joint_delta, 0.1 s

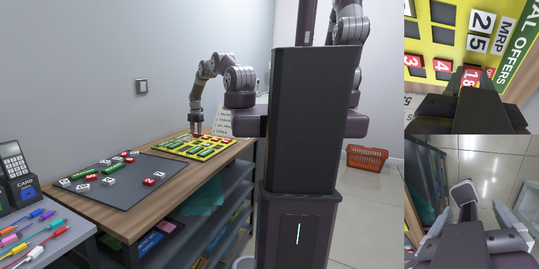R joints 10 -5 29 129 0 27 2, 293 -230 239, 0 0 -100, -21 -98 0, 94. L joints 27 66 21 49 0 44 123, 527 421 45, 0 0 -100, 50 87 0, 42. Torso joints 826. Base. Camera -842 252 457, 95 9 -30, 9 -100 -2

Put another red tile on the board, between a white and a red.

L500509498494500497500489 B500500500
